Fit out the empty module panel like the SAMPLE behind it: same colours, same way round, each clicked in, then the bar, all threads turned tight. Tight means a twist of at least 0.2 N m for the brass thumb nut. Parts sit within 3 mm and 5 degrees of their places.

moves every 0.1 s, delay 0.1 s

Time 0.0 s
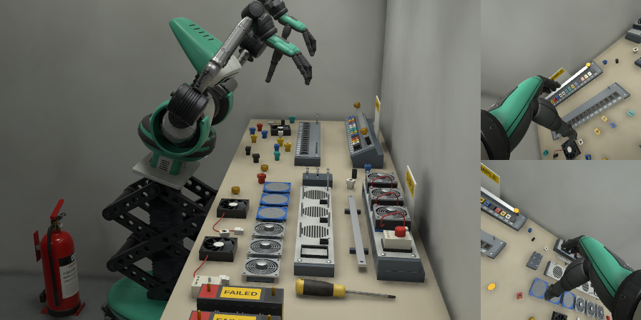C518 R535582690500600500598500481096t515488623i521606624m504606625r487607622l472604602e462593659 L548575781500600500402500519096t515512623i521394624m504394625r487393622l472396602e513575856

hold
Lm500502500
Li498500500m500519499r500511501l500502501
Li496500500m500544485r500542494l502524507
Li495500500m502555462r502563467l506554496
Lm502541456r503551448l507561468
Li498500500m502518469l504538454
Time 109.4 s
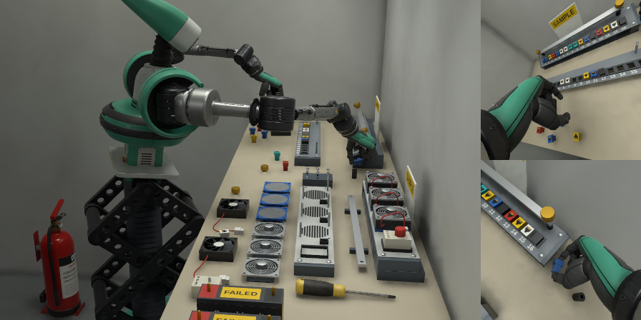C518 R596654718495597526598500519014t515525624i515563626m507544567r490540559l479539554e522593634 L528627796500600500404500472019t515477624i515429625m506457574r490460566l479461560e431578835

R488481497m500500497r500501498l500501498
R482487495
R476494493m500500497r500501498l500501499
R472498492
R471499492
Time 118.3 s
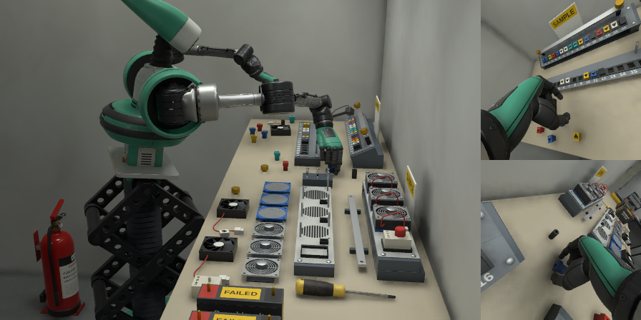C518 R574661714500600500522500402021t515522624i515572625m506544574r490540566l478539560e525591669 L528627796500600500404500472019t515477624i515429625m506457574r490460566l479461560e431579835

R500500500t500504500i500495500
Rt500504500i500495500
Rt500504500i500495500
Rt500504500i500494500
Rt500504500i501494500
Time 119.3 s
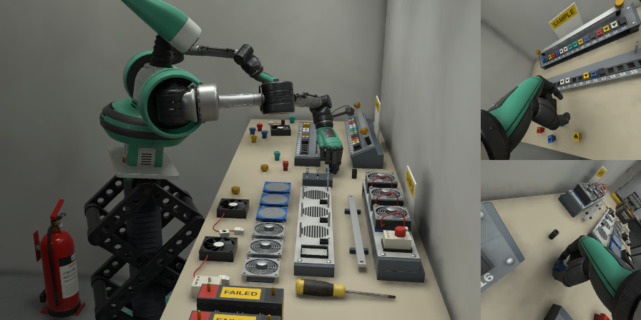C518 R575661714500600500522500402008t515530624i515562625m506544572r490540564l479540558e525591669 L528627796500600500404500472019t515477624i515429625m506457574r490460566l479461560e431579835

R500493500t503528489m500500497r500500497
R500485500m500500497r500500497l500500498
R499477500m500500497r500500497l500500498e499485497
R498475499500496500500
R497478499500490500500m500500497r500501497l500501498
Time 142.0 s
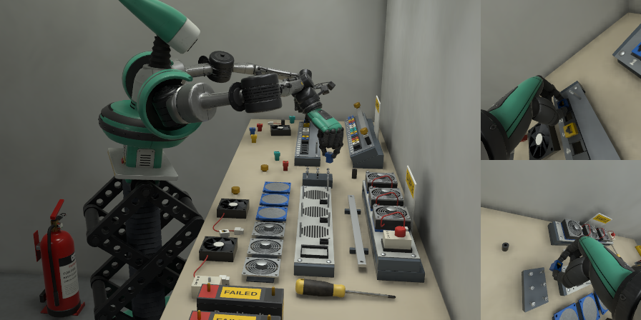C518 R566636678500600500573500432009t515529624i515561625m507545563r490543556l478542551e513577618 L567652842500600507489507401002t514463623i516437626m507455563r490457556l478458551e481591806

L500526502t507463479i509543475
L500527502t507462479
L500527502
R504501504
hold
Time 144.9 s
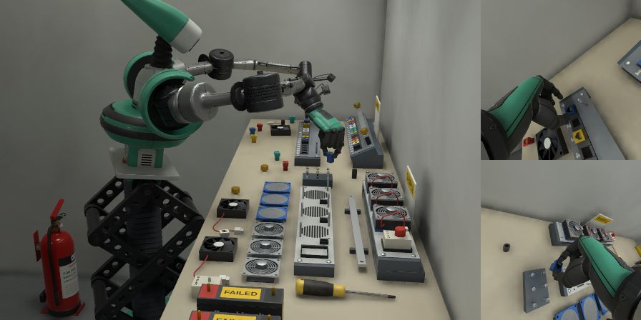C518 R567636678500600500573500432009t515529624i515561626m507545563r490543556l478542551e512577618 L568646847499600502489502401020t515478624i515428626m507457574r490460566l479461560e480589807

L501501510498500499500
hold
hold
hold
L499502501
L499505501
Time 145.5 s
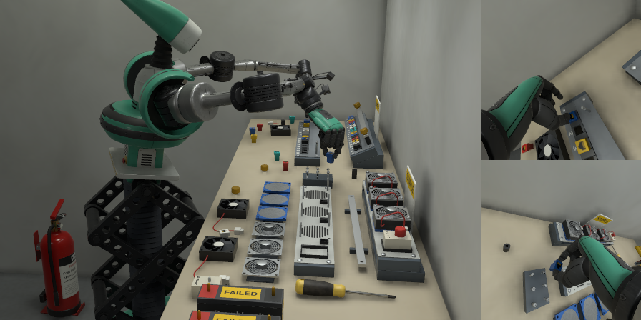C518 R567636678500600500573500432009t515529624i515562626m507545563r490543556l478542551e512577618 L568646849500600500489500401020t515478624i515428626m507457574r490460566l479461560e481590806

L499507500
L500508500
L500509500
L500510500
L500515500t501500501
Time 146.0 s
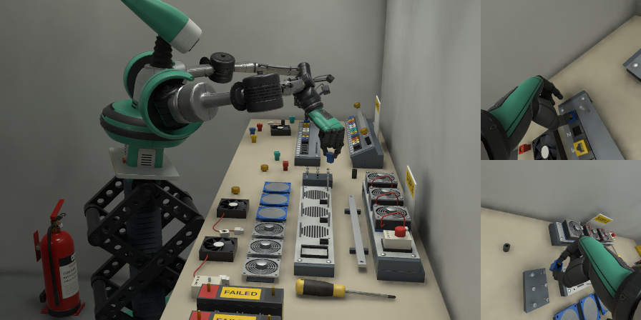C518 R566636678500600500573500432009t515529624i515562626m507545563r490543556l478542551e512577618 L568649849500600500489500401020t514478624i515428626m507457574r490460566l479461560e481592806

L500520501
L500520501
Lt502501501
hold
Lt502503501
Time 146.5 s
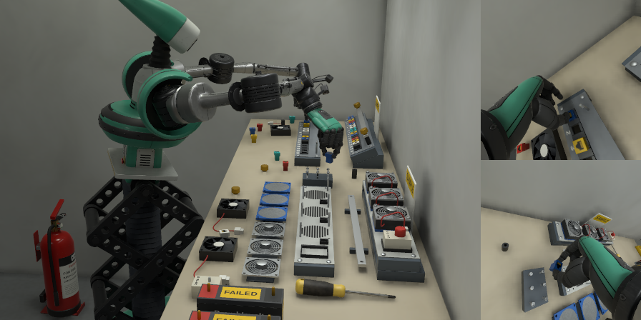C518 R566636677500600500573500432009t515529624i515562626m507545563r490543556l478542551e513577618 L568649849502600499489499401019t514476624i515428626m507457574r490460566l479461560e481592806

Ri504480492
Lt502503502
hold
Lt502503502
L501518501i500501500
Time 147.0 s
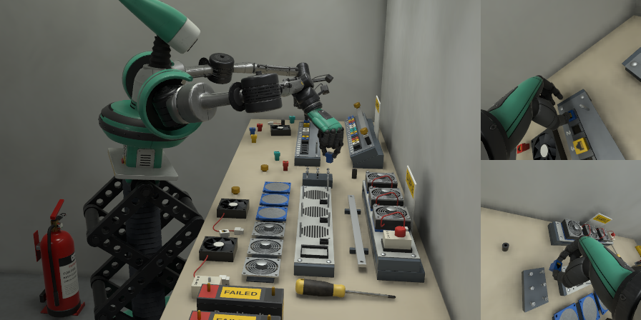C518 R566636678500600500573500432009t515529624i517561626m507545563r490543556l478542551e513577618 L568649849502600499489499401019t515477624i515428626m507457574r490460566l479461560e481592806

L501507501e500497500
L500494499502501502500e497489504
L498485493502504501500
Rt504520494 L493479482502507500500
L484480468501512499500t499499499
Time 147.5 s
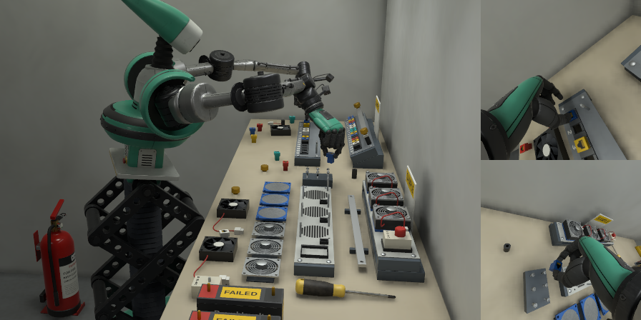C518 R567636679500600500573500432009t515529624i517561626m507545563r490543556l478542551e513577618 L567646847500600500485500401021t516479626i515429626m507457574r490460566l479461560e477586811

L479483457500516500500t499498499
L477486451500520500500e465480525
L476488447500522500500
L475489445499522501500
L474489444499522501500
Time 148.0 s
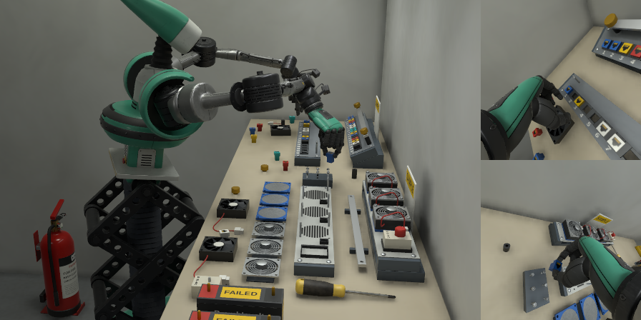C518 R567636678500600500573500432009t516529624i517561626m507545563r490543556l478542551e512577618 L556638824501600501454501411019t516477625i515429626m507457574r490460566l479461560e460577824

L474489444500522501500
L475488445500522501500e482492507
L475489445499522501500e486490504
L475489445499523501500
L475489445499523500500
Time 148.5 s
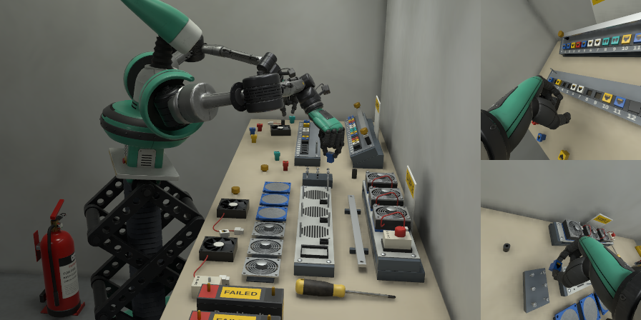C518 R567636678500600500573500432009t516529624i517561626m507545563r490543556l478542551e512577618 L542632795500600501424501435019t516477625i515429626m507457574r490460566l479461560e451573828

L476490446499522500500
L478490449500520501500
L480491455500518501500e502492496
L485493467500514501500
L490496479499509501500
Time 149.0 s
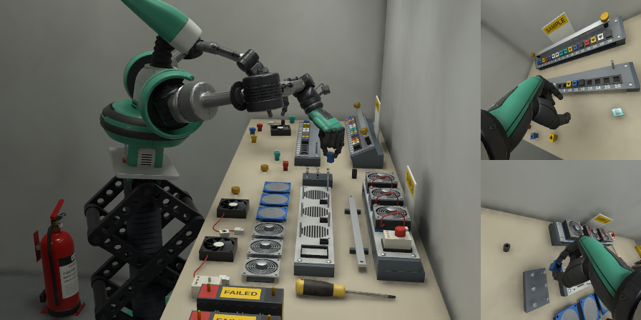C518 R567636678500600500573500432009t516529624i517561626m507545563r490543556l478542551e512577618 L530627771501600501407501464019t516477625i515429626m507457574r490460566l479461560e450571827

Rt504520493i501481493 L496497490499504500500
hold
hold
B500500501
B503503507
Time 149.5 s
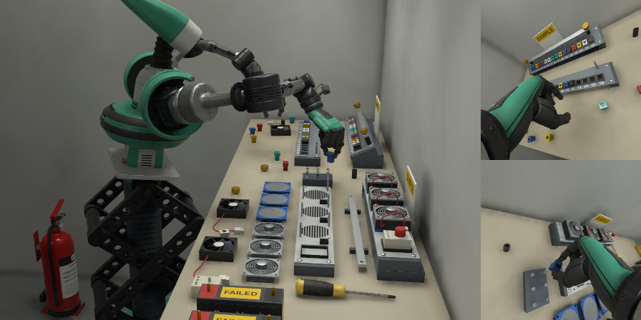C518 R567636678500600500573500432008t518530624i515562626m507545563r490543556l478542551e513577618 L528626766500600500404500471019t516477625i515429626m507457574r490460566l479461560e451571827

B507508518
Rt500519494 B512514532
B516520545
B521526556
B524530565
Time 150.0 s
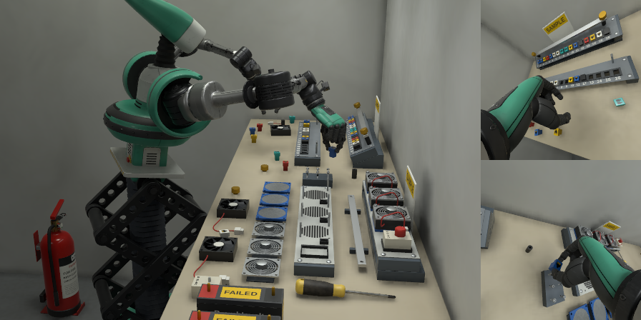C518 R572636701500600500580500440009t518530624i515562626m507545563r490543556l478542551e527577640 L524626784500600500408500461019t516477625i515429626m507457574r490460566l479461560e439571839

B525533572
B526534577
Rt499519494 B527535578
B527535577
B525534573
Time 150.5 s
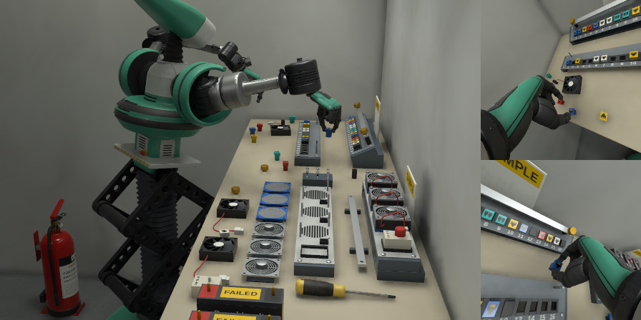C518 R575636762500600500593500463009t517529624i515562626m507545563r490543556l478542551e548577692 L507626829500600500421500438019t516477625i515429626m507457574r490460566l479461560e409571859

B523530568
L499499498 B521526559
B518522549
B513516536
B508510523
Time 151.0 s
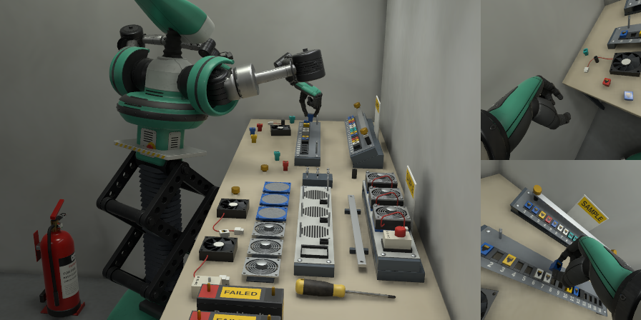C518 R565636811500600499599500484009t516529624i515561626m507545563r490543556l478542551e554577733 L484627862500600500437500423019t516477625i515429626m507457574r490460566l479461560e384571869

B504504510
R501499496501500500500
hold
hold
hold
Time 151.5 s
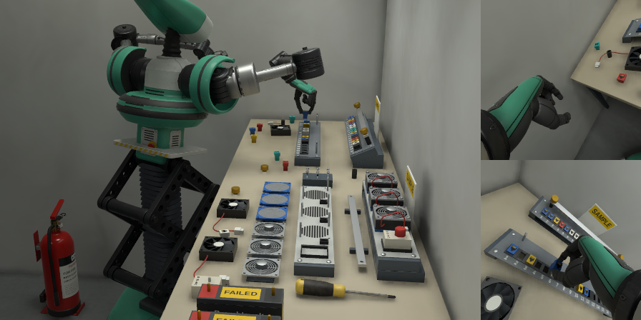C518 R563636816500600500599500487009t516529624i515561626m507545563r490543556l478542551e554577736 L481626864500600500439500421019t516477625i515429626m507457574r490460566l479461560e382571869

hold
R500504500t500519494i504480492 L497500504
R501509499 L495499507
R501513499 L493500510
R501513500 L492500512
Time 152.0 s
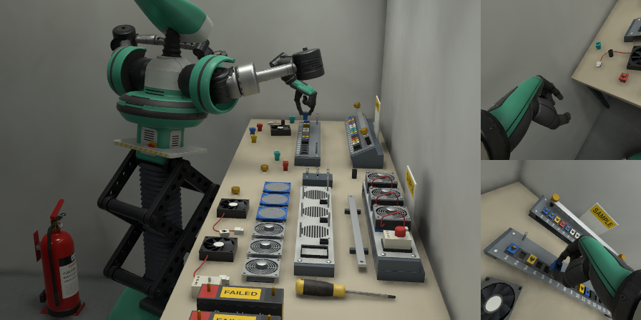C518 R563639816500600500599500487009t514529624i517561626m507545563r490543556l478542551e554578736 L479626867500600500439500421019t516477625i515429626m507457574r490460566l479461560e380572869

R501513500 L492500512
R501511500 L493500510
Rt504520494 L496500505
R500502500
hold
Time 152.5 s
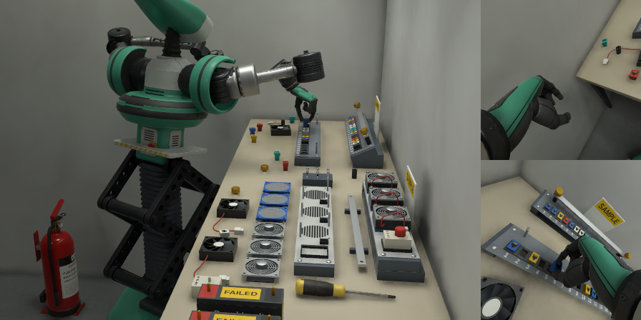C518 R564644816500600500599500487009t513529624i517561626m507545563r490543556l478542551e555580737 L476627872500600500439500421019t516477625i515429626m507457574r490460566l479461560e376574869

hold
R500502500499504500500t505520494i501481493 L499499500
R500504499499508499500
R501506499498510499500
R501507500498509499500 L500500500
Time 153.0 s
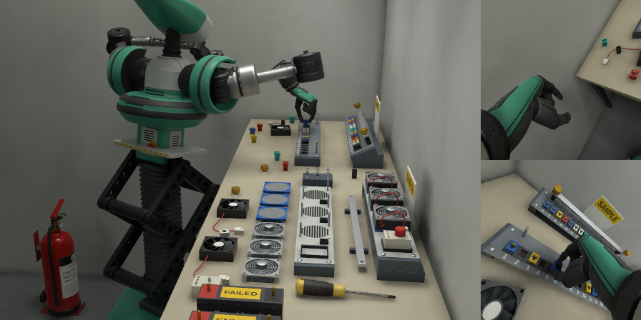C518 R564645816501600499598499480009t516529624i515561626m507545563r490543556l478542551e555581740 L476626872500600500439500421019t516477625i515429626m507457574r490460566l479461560e376574869

R500508500499506499500
R500508500
R500507499
R500507499
hold
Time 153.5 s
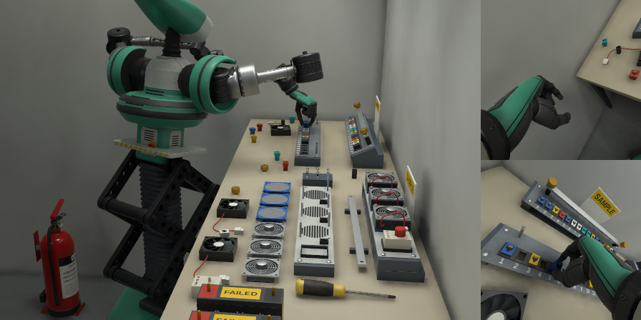C518 R564648816502600498596497473009t516529624i515561626m507545563r490543556l478542551e555582742 L476626871500600500439500421019t516477625i515429626m507457574r490460566l479461560e376574869

hold
hold
R500502501e499496502
R500498501
R500495501
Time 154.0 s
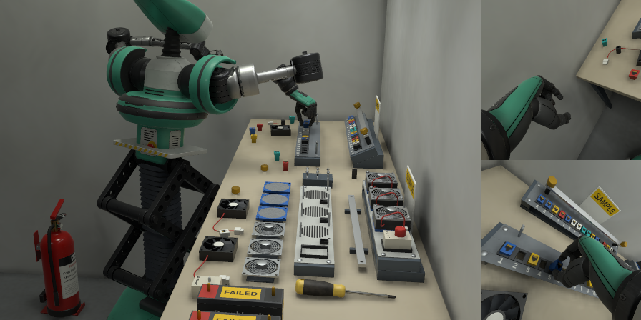C518 R564648816502600498596497473009t516529624i515561626m507545563r490543556l478542551e554581742 L476626871500600500439500421019t516477625i515429626m507457574r490460566l479461560e376574869

R500493500
hold
R500497499t501520494
hold
hold
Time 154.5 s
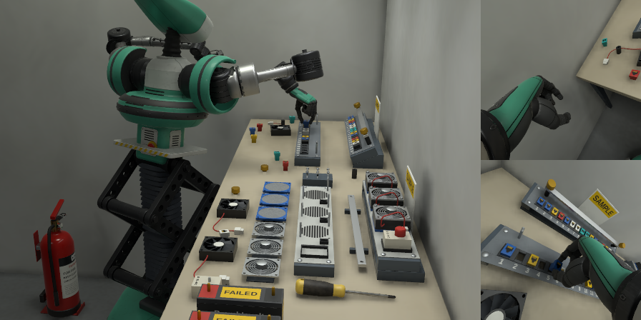C518 R564646816502600497596498473009t516529624i515561626m507545563r490543556l478542551e554580742 L476626871500600500439500421019t516477625i515429626m507457574r490460566l479461560e376573869

hold
hold
R500500500500495501500
R499500500499490501500
R499501499499488500500
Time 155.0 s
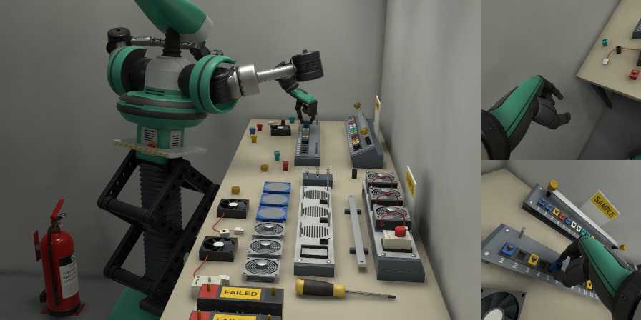C518 R564646816501600497598498480009t516529624i515561626m507545563r490543556l478542551e555580740 L476626872500600500439500421019t516477625i515429626m507457574r490460566l479461560e376573869

R500502499499489500500
R500504500
R500506501500498500500
R500507500
R500506500
